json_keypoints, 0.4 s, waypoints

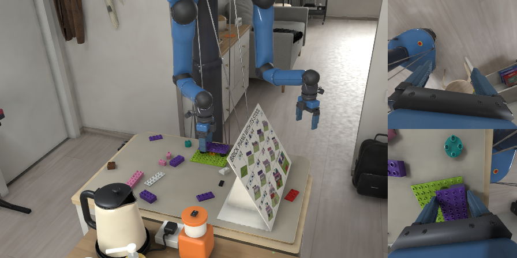R 282 -258 46, 0 0 -100, -62 79 0, 69. L 420 213 72, 0 0 -100, 100 -6 0, 94. Base. Camera 1526 -988 938, -77 41 -49, 50 86 -6
{"right": {"points": [281.9, -258.2, 166.3, 308.9, -292.6, 46.1, 254.2, -222.7, 46.5]}, "left": {"points": [419.8, 213.0, 191.9, 477.2, 210.1, 72.1, 363.3, 216.4, 71.7]}, "base": [0.0, 0.0, 0.000]}

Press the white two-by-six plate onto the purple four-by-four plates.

{"right": {"points": [284.3, -269.1, 189.6, 302.2, -295.6, 69.4, 265.4, -241.2, 69.8]}, "left": {"points": [419.9, 212.9, 191.4, 477.2, 210.0, 71.6, 363.3, 216.3, 71.3]}}
